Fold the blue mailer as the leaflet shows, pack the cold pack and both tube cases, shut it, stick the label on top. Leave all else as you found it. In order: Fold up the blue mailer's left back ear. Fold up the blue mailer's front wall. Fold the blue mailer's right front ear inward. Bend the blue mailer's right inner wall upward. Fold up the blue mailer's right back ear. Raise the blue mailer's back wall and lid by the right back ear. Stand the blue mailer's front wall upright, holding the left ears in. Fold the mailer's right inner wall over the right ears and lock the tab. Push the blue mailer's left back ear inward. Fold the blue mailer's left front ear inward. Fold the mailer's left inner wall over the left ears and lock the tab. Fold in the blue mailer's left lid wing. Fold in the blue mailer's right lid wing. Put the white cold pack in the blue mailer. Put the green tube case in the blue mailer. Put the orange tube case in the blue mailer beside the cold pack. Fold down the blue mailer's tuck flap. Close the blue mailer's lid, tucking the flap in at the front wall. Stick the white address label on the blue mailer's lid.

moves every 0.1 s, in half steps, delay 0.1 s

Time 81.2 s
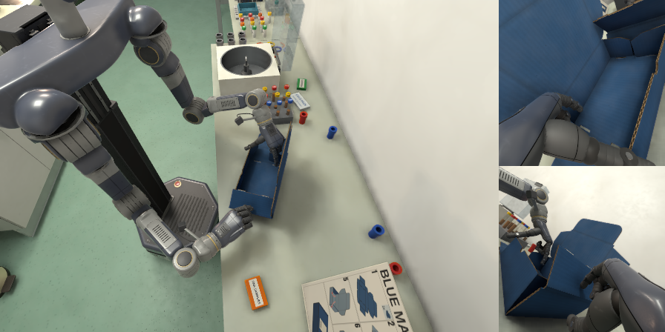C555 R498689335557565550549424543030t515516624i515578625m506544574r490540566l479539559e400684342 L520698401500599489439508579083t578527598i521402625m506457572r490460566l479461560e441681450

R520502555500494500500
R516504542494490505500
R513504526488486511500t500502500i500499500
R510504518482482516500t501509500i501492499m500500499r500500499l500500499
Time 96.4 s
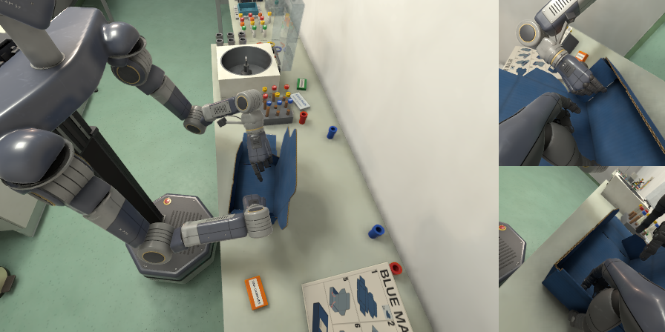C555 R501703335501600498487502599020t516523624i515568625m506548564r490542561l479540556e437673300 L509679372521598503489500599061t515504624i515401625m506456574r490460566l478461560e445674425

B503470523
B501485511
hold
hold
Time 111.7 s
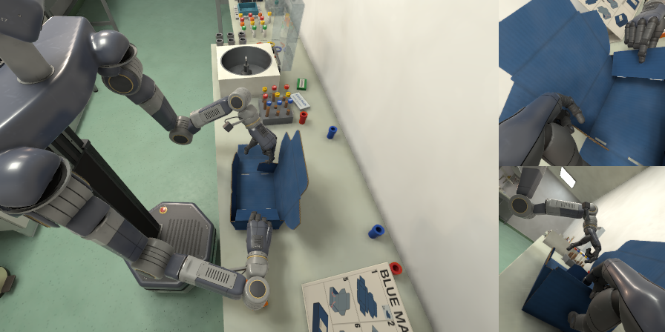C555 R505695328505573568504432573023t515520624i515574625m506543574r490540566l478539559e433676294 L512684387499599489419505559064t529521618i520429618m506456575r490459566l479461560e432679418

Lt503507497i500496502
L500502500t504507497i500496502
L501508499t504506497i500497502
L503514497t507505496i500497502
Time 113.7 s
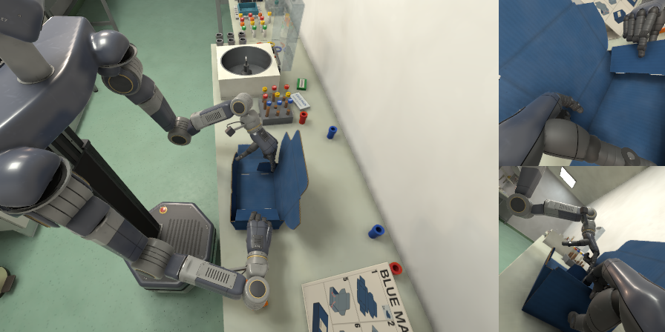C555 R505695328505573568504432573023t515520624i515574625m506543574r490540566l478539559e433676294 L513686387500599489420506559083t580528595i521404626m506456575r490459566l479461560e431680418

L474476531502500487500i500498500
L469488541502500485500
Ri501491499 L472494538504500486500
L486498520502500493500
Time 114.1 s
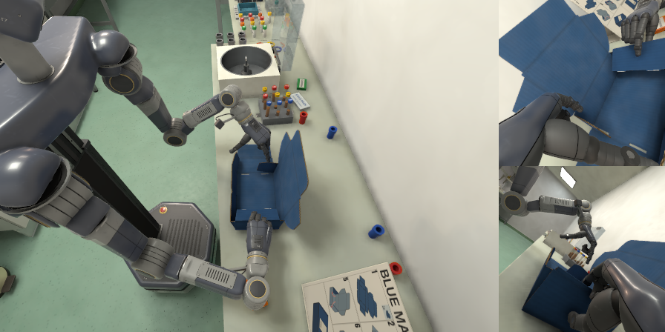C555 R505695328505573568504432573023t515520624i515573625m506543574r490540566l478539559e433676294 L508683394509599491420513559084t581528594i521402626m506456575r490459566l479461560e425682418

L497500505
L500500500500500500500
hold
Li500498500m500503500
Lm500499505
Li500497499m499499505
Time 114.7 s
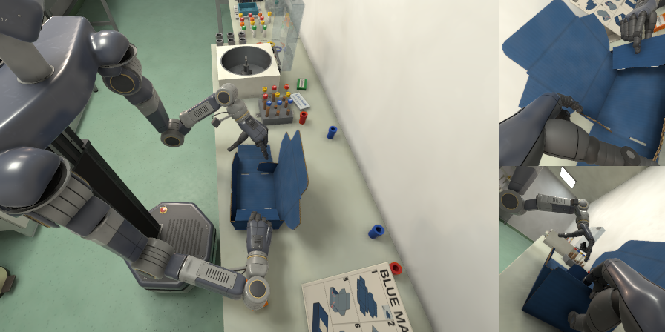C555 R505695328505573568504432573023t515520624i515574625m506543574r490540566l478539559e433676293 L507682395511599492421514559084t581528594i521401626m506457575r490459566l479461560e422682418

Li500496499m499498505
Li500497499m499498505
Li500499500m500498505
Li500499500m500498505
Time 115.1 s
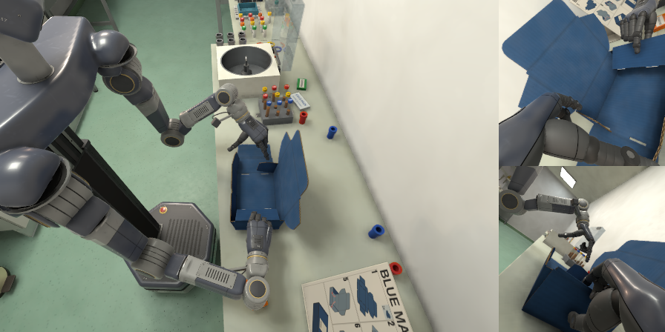C555 R505695328505573568504432573023t515520624i515574625m506543574r490540566l478539559e433676294 L507683395511599492421514559087t581528594i521396625m505455582r490459566l479461560e422682418

Lm500497505
Li500498499m500497505
Li500496498m500497505
Li500497499m500497505
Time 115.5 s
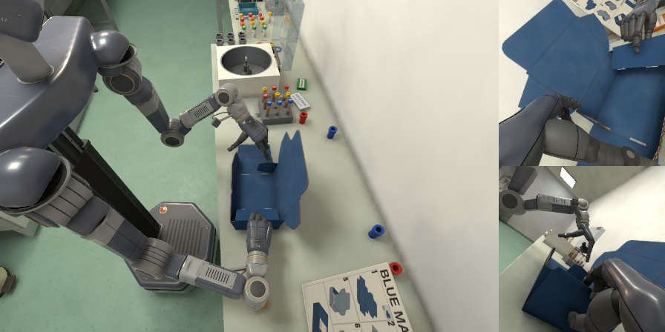C555 R505695328505573568504432573023t515520624i515574625m506543574r490540566l478539559e433676294 L507683395511599492421514559089t581528594i521395624m505452588r490459566l479461560e422682418

Li500501500m500497505
Li500502501m500496505
Li499500500m499496505
Li500501500m499496504
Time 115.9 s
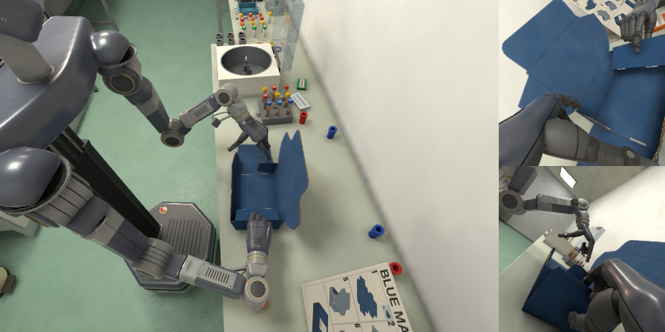C555 R505695328505573568504432573023t515520624i515574625m506543574r490540566l478539559e433676294 L507683395511599492421514559092t581528594i521394624m505448595r490459566l479461560e422682418

Li500499500m500496504
Lm500495504
Li500500501m500495504
Li500498499m500495504
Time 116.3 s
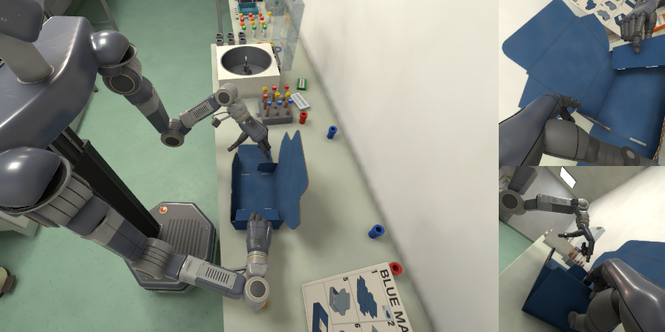C555 R505695328505573568504432573023t515520624i515574625m506543574r490540566l478539559e433676294 L507683395511599492421514559095t581528594i521393624m505442600r490459566l479461560e422682418

Li500498499m500495504
Li500499500m500495504
Lm500494504
Rm500499502 Li500501500m500494503
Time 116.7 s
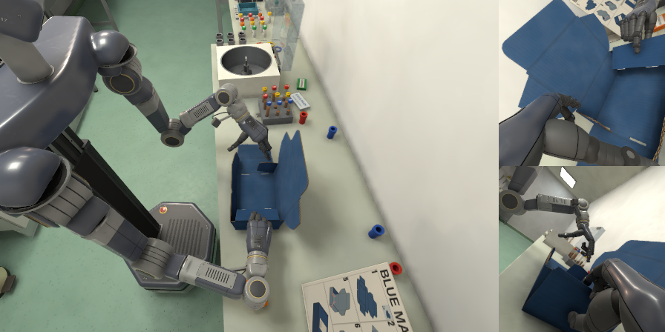C555 R505695328505573568504432573023t515520624i515574625m506543574r490540566l478539559e433676294 L507683395511599492421514559096t581528594i521392623m505436605r490459566l479461560e422682418

Li500499500m500494503
Lm500494503
Ri501490498 L499502499500496500500i500501500m500494503
L499502496500486500500i500501500m500493503
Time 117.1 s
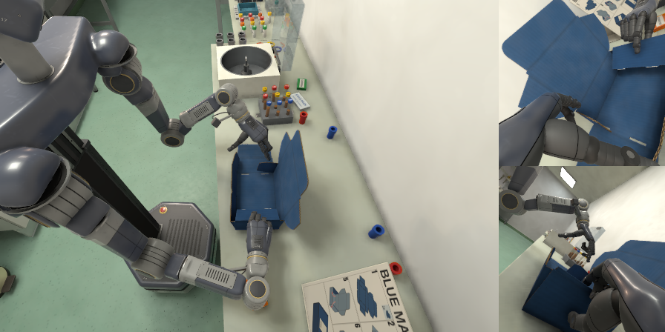C555 R505695328505573568504432573023t515520624i515574625m506543574r490540566l478539559e433676294 L507683395511599492421514559096t581528594i521391623m504428609r490459566l479461560e421682418

L498504491500476500500m500493502
L498504491500472500500i500502501m500493502
L498502491500474500500m500493502
L498502491500474500500m500494502
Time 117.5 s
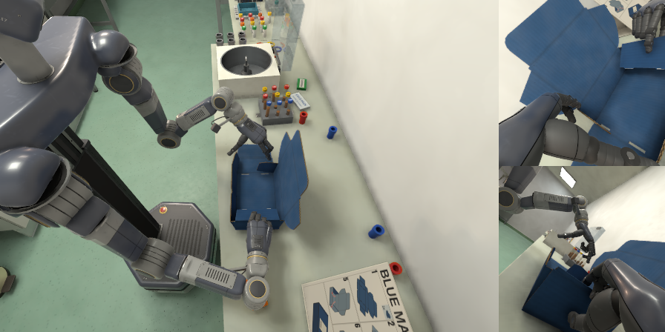C555 R505695328505573568504432573023t515520624i515573625m506543574r490540566l478539559e433676294 L506683394512599493412514546096t581528594i521393623m504421612r490459566l479461560e418683417

L496504490500472500500i500499500m500496502
L496504490500472500500m500497502
L499504493501478499500i500497499m500497502
L499508496
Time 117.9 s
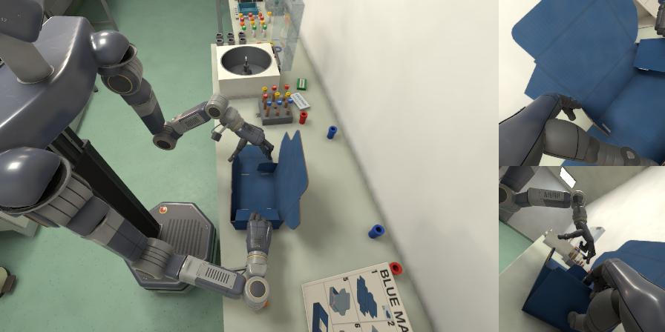C555 R505695328505573568504432573023t515520624i515573625m506543574r490540566l478539559e433676294 L506684392513599496405514527096t581528594i521393624m504415615r490459566l479461560e415684415

Rm500499501 L499512499500498500500m500497502
L500514500
L501512501m500498502
Lm500498501
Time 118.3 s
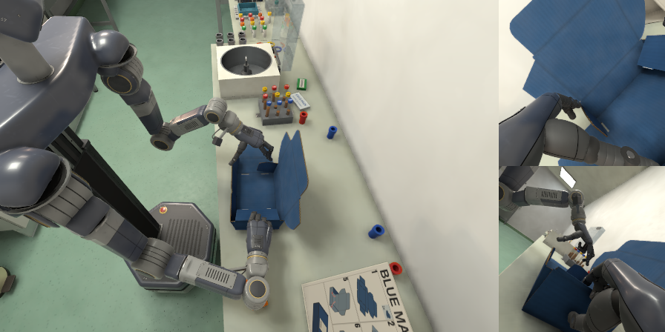C555 R505695328505573568504432573023t515520624i515573625m506543574r490540566l478539559e433676294 L506686391514599497404514523096t581528594i521392623m504411617r490459566l479461560e413684415

Lm500498501
Lm500497501
Lm500498501
L497502500m500498501
Rm500499502 L496510501m500498501
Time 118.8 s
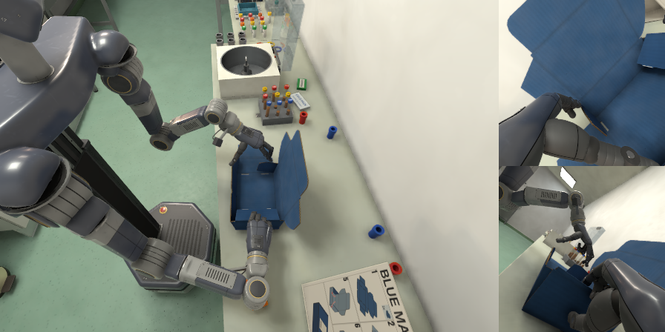C555 R505695328505573568504432573023t515520624i515573625m506543574r490540566l478539559e433676294 L505687392514599497404514523096t581528594i521392623m504407619r490459566l479461560e412684415

L497516503m500498501
Ri500491499 L499516501m500498501
R497516505 L500512500m500498501
R498510504 Lm500498501
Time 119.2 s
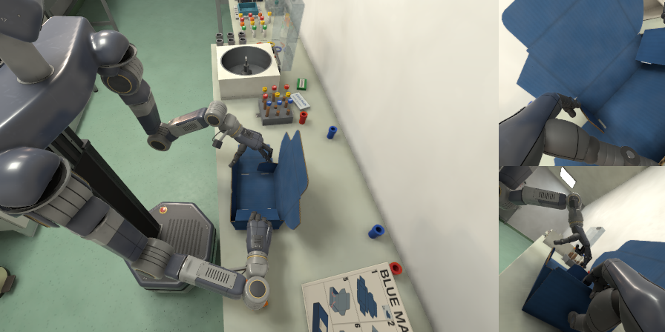C555 R505695328505573568504432573023t515520624i515574625m506543574r490540566l478539559e433676294 L505690392514599497404514523096t581528594i521391623m504405621r490459566l479461560e410685414

R498504504 L497502500m500498501
R498498504 L493504501m500498501
R499496501m499500502 L489504499m500498501
R499496501i501493499 L487504501m500498501
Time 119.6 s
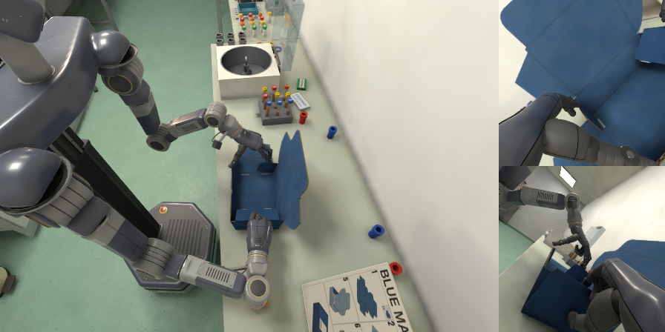C555 R505694328504574567504433574021t515520624i515571625m506542574r490540566l478539559e433677294 L504691392514599497404514523096t581528594i521389622m504402622r490459566l479461560e408685414

L487506501i501503501m500498501
Ri501495499m500501501 L487508501499500499500i501505502m500498501
Ri501496499 L489510499499500496500i501507503m500498501
Ri500497499m500502501 L489512499500500494500i501504502m500497501
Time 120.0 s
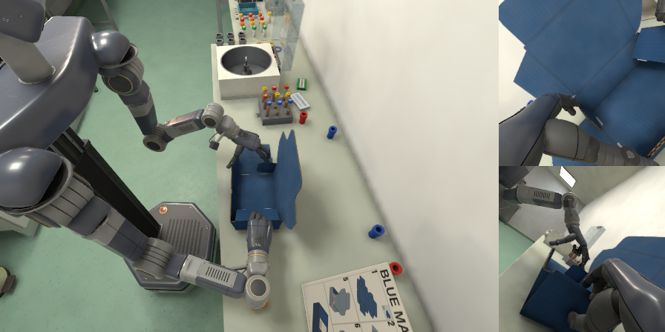C555 R505694328504574567505433574021t515520624i515570625m506542575r490540566l478539559e433676294 L502692392516599496404517522096t581528594i522389622m504399623r490459566l479461560e404685414

Ri500498499m500502501 L489512499499500493500m500497501
L492514500498500491500i501506502m500497501
Ri500499499 L493514501496500490500i500507503m500497501
L496512501498500489500i500507503m500497500
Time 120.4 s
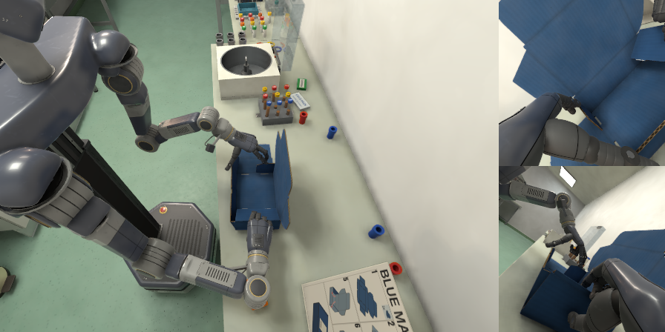C555 R505694328504574567505433574022t515520624i515571625m506544575r490540566l478539559e433676294 L501693391523597495405524522096t581528594i522392623m504396624r490459566l479461560e398685413

Ri500499500 L499512501498500491500i499502501m500497500
Ri500499500 L499510501499500496500i498500500m500497500
Rm501501500 Lt502500499i498497499
Ri500499500 Lt502499499i498497499m500498500
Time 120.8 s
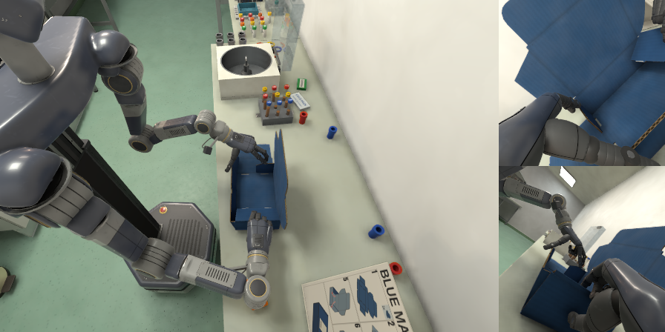C555 R505694328504574567505433574023t515520624i515572625m506544575r490540566l478539559e433676294 L501694391529595493407530522096t581528593i521391623m504392625r490459566l479461560e392684412

Lt502499499i500498499
Ri500500501 L499504501t502499499i502501500
Lt502499499i504507503
Rm500499500 Li504507503
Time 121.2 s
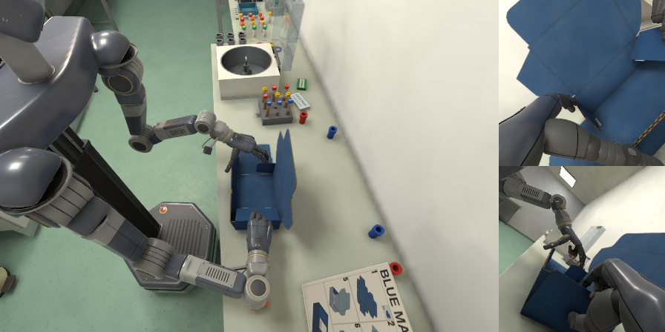C555 R505694328504574567505433574024t515520624i515573626m507545575r490540566l478539559e433676294 L501694392529596493407530522096t585526592i521386621m504390625r490459566l479461560e392684412

hold
Rm499499500 Lt492503504
Lt488503507
Lt488502508
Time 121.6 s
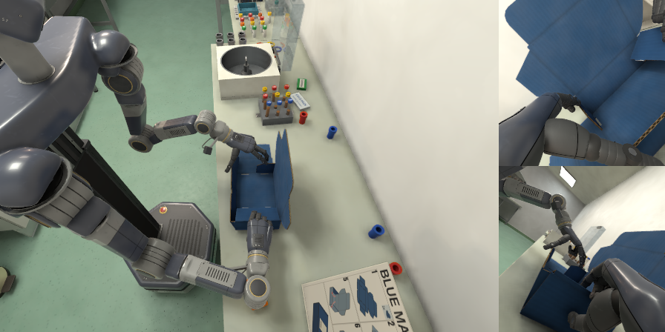C555 R505694328504574567505433574023t515520624i515573626m506544574r490540566l478539559e433676294 L501694391529595493407530521096t580529593i524388622m504390625r490459566l479461560e392684412

Ri500499499 L499506501t495500504
L499508501t502499500
Lt502499500
Lt502498500
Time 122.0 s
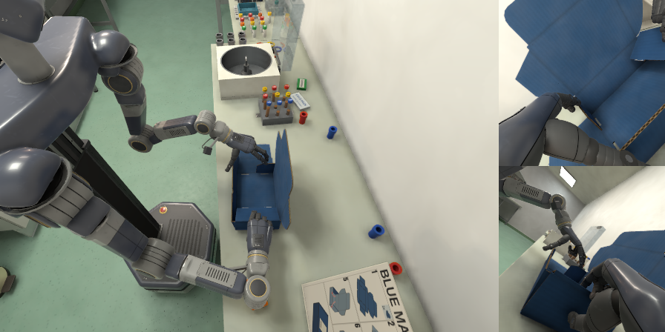C555 R505694328504574567505433574023t515520624i515574625m506543574r490540566l478539559e433676294 L501695391529595493407530522096t577529597i524388622m504390625r490459566l479461560e392684412

Ri499499500 Lt502499499
L499506501
Lt502498500
Lt502495502
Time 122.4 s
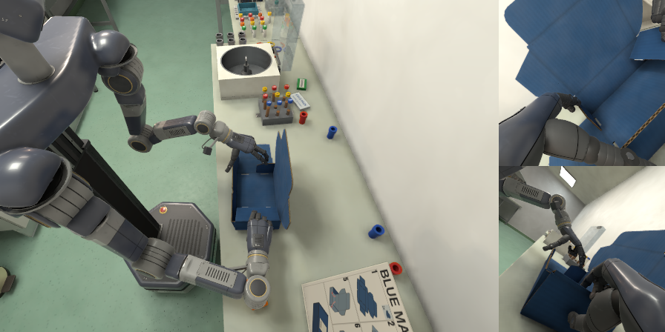C555 R505694328504574567505433574024t515520624i515574625m506543574r490540566l478539559e433676294 L501695391530595493407530522096t579528596i524388622m504390625r490459566l479461560e392684412

hold
Ri500498500 Lt502497501
Lt501498500
Lt501499499
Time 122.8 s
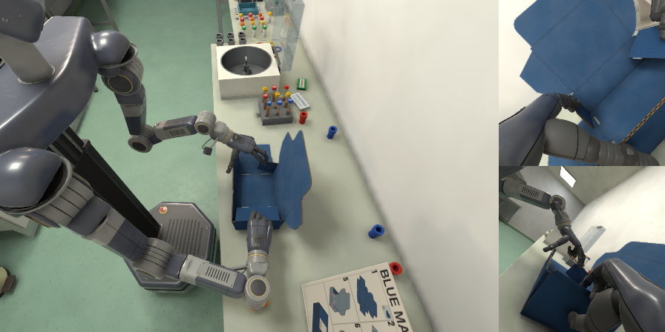C555 R505694328504574567504433574024t515520624i514574625m506543574r490540566l478539559e433676294 L501695391528596493407529522096t582522598i524393623m504390625r490459566l479461560e392684412

Lt503500497
Ri501498500 Lt501499500
Lt500499501
Ri501497500 Lt500499501
Lt501499500
Ri500497500
Lt502499499
Lt502499499
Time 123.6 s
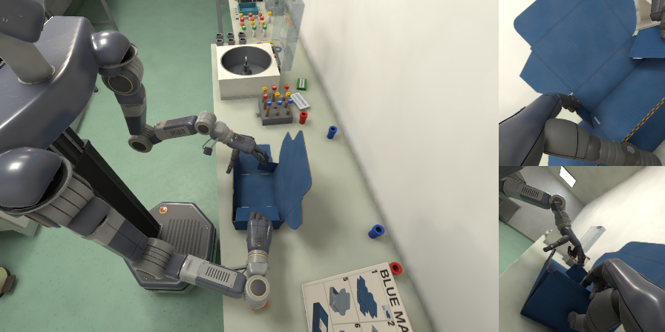C555 R505694328504574567505433574024t515520624i515574626m506543574r490540566l478539559e433676294 L501695391528596493407529522096t584522595i524393623m504390625r490459566l479461560e392684412

L500498503503508506500
L500494503504514513500t498500501
L503494503503514516500t494502504
L501496501505514514500t493502505
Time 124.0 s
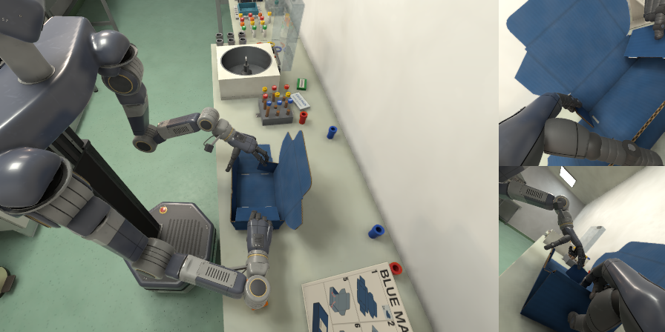C555 R505694328504574567505433574024t515520624i515574626m506543574r490540566l478539559e433676294 L501695392522597493407523528096t585522595i524393623m504390625r490459566l479461560e396684413

Ri500497499 L499498501505512514500t494501505
L496502501505510512500t497500502
Ri500497499 L496504501504508510500t499502499m500500501
L494506500505506512500t502502497
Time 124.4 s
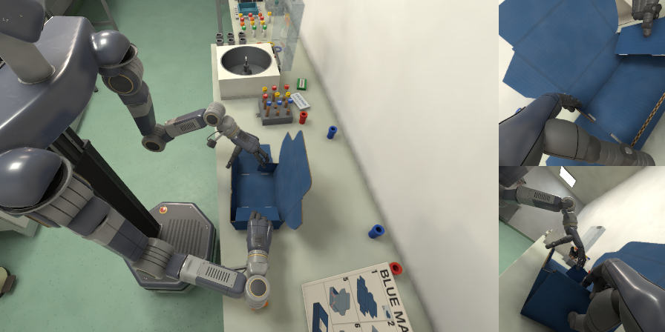C555 R505694328504574567505433574023t515520624i515574625m506543574r490540566l478539559e433676294 L501695392511599496408512537096t578522600i525391623m503390625r490459566l479461560e405685414

Ri500497500 L493510498505502512500t501500499m502501501
L492512497505500512500m504501501
Lt499501501m505501500
Rm501501501 L496502498501502504500m505500499
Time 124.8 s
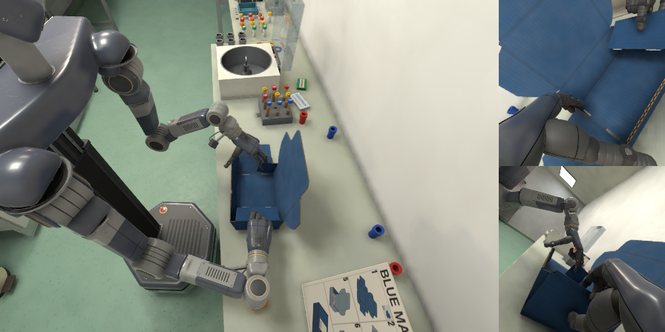C555 R505694328504574567505433574023t515520624i515574625m506543574r490540566l478539559e433676294 L499696392504600498408505538096t579522600i526391623m503391626r490459566l479461560e408685414

Lm505499498
Lm505498498
L499502499i495508502m502491498
Lm502491498
Lm502491498
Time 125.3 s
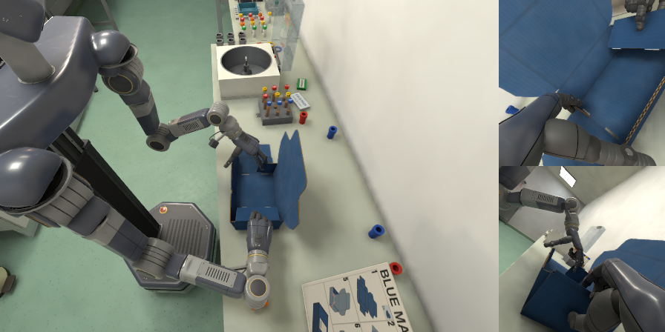C555 R505694328504574567505433574024t515520624i515573625m507544574r490540566l478539559e433676294 L499697392503600498408504538096t579522600i525393623m503390625r490459566l479461560e408685414

Lm504491497
Rm499500500 Li497505502m505491497
Lm505491497
Li497506502m505491497
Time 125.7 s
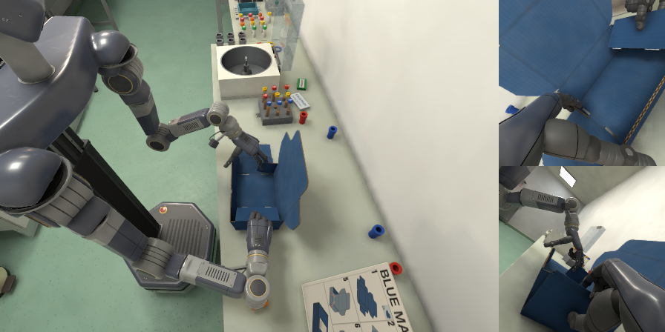C555 R505694328504574567505433574024t515520624i515573625m507544574r490540566l478539559e433676294 L499697392503600498408504538096t579522600i524393623m502387624r490459566l479461560e408685414

Lm505491497
hold
Lm505491497
Lm505491497
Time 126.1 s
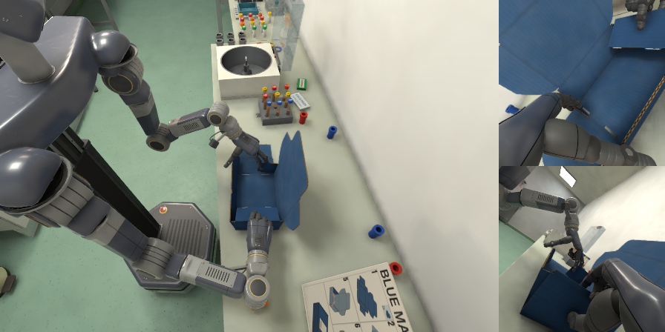C555 R505694328504574567505433574024t515520624i515573625m506544574r490540566l478539559e433676294 L499697392503600498408503538096t579522600i524394624m502384624r490459566l479461560e408685414

Rm500499501
Lm505491497
L500500497
Ri500498500 L502504496503500503500m506491496
L505508493504498507500m506491496
Ri500499500 L505510493504498507500m506491496
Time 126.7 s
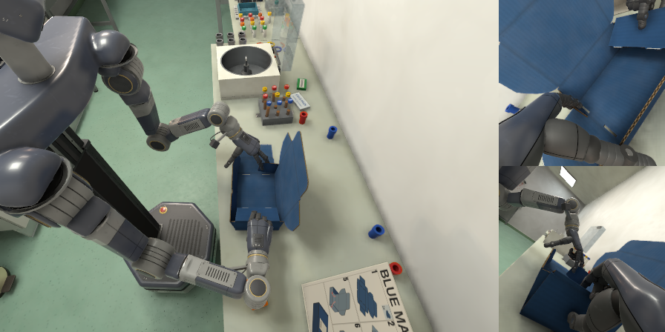C555 R505694328504574567505433574023t515519625i515573625m506543574r490540566l478539559e433676294 L500697392502600499407502537096t579522600i524395624m502379623r490459566l479461560e410684414

Ri501499500 L505512493504500510500m506491496
Rt500501500m500501501 L502512496504500510500m506492496
L499512496504502507500
L496510496503504506500m506497499
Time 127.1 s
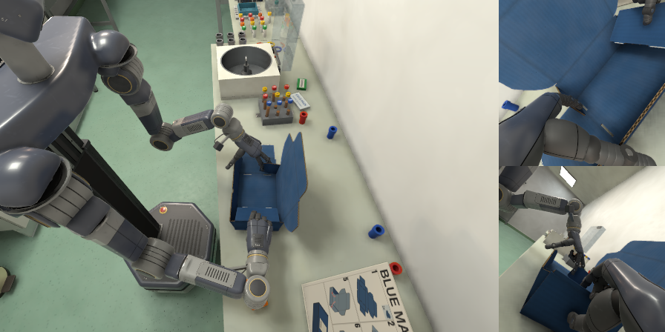C555 R505694328504574567505433574024t515519625i516573626m506543574r490540566l478539559e433676294 L500699392497600501406496534096t579522600i523397625m501371619r490459566l479461560e413684415

L496510496503504506500i497502501m505501501
Rt500502499i500499499
Lm505503502
Ri499499500 Li498502500m506501501
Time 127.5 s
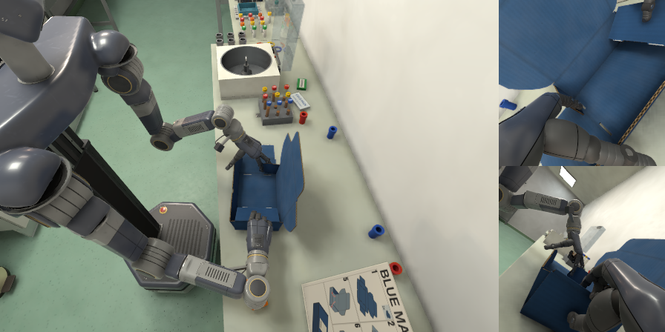C555 R505694328504574567505433574023t515520624i516573625m506543574r490540566l478539559e433676294 L500699391495600502406495534096t579522600i523396625m500372619r490459566l479461560e413684415

Ri499499500 Li498501500
Rt499501500 Lm507499500
Ri500498500m499500501 Li498499500
Lm507500500
Lm507501501
Rt500501501 Li498502500
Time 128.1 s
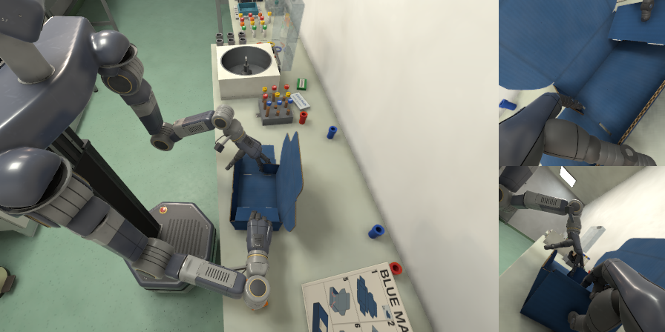C555 R505694328504574567505433574023t515520624i515574625m505543574r490540566l478539559e433676294 L500699391495600502406495534096t579522600i523395624m500372620r490459566l479461560e413684415

Lm505502501
hold
Li498499500
Rm500501501
Li497502500
Rm501501501 Li497504501m504502501
Rt500501499 Lm504501501
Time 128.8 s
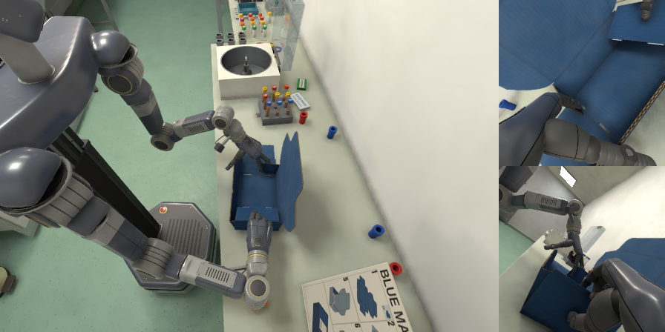C555 R505694328504574567505433574023t515520625i515574626m506544574r490540566l478539559e433676294 L500700391495600502406495535096t579522600i522396625m500373620r490459566l479461560e413684415

Li498501500
Ri500497499m500500501 L496504498500500503500i498502500m505501501
L495502491500486503500i497502500
L491500484500474500500i497503501
Ri500498500 L485496484500472497500i497502501
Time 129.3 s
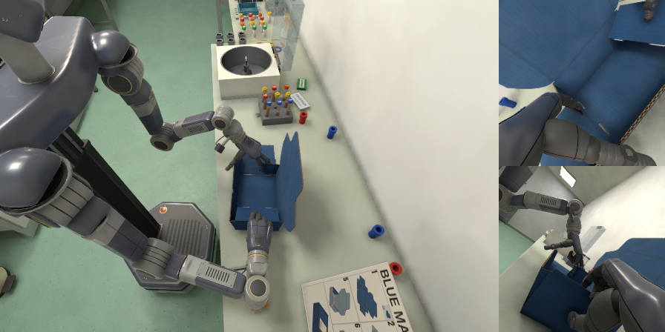C555 R505694328504574567504433574023t515520624i515573625m506544574r490540566l478539559e433676294 L500700390494600501404494527096t579522600i521397624m501372620r490459566l479461560e412684414

Rt499500500 L481492488500476497500i497503501m504502501
L475488496500486494500t502499499i497502500
L470484505499498493500t504498498i497501500m504500500
L472486520499514493500
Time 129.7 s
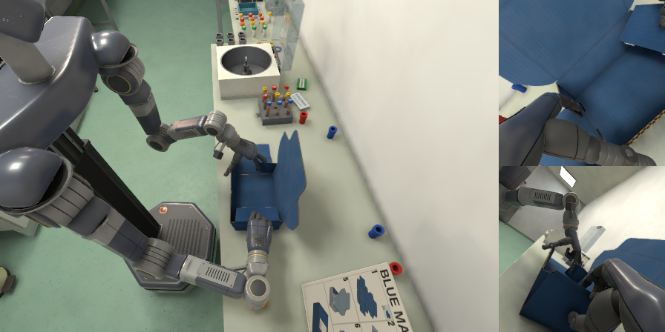C555 R505694328504574567504433574024t514520624i515574625m506544575r490540566l478539559e433676294 L495698388497600500401497513096t580522599i519399625m501374621r490459566l479461560e406685414

Rt501500500 L481488527500524492500t501500499i497500500
L490492519500516494500t503500497i497501500
L497496505500506497500t502500498
Ri500498500m499500501
